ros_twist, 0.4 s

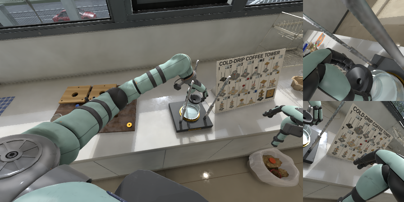R 397 -228 1054, -1 0 -100, 100 0 -1, 81, tips 13 -10 103, 18 89 104, 3 90 105. L 541 -12 941, 0 0 -100, -17 99 0, 51, tips 13 -8 104, 18 -71 105, 4 -71 106. Base. Head 22 45. Camera 122 29 1384, 58 27 -77, 37 -93 -4

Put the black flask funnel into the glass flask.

right_twist: {linear: {x: 0.001, y: 0.001, z: -0.001}, angular: {x: 0.00, y: 0.00, z: 0.00}}
right_gripper: {position: 0.081}
right_thumb: {thumb_x: 0.000, thumb_y: 0.000, thumb_z: 0.000}
right_index: {index_x: 0.000, index_y: 0.000, index_z: 0.000}
right_middle: {middle_x: 0.000, middle_y: 0.000, middle_z: 0.000}
left_twist: {linear: {x: 0.003, y: 0.003, z: -0.030}, angular: {x: -0.01, y: -0.03, z: 0.00}}
left_gripper: {position: 0.036}
left_thumb: {thumb_x: 0.000, thumb_y: 0.000, thumb_z: 0.000}
left_index: {index_x: 0.000, index_y: 0.000, index_z: 0.000}
left_middle: {middle_x: 0.000, middle_y: 0.000, middle_z: 0.000}
cmd_vel: {linear: {x: 0.000, y: 0.000}, angular: {z: 0.000}}
head: {pan: 0.00, tilt: 0.00}
